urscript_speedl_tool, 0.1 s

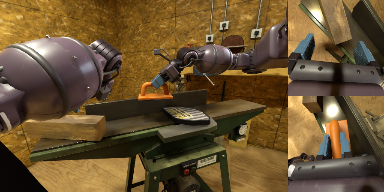R 46 103 585, -78 63 2, 2 -1 100, 22. L -187 122 422, -50 76 41, 57 -7 82, 94. Camera 290, -1 26 97, 100 4 0

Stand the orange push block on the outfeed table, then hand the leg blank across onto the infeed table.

speedl(in_tool([-0.051, -0.014, 0.210, 0.17, -0.02, -0.11]), a=5) # right
rq_move(254) # right
speedl(in_tool([0.016, 0.049, 0.080, 0.59, 0.07, -0.36]), a=5) # left
rq_move(0) # left
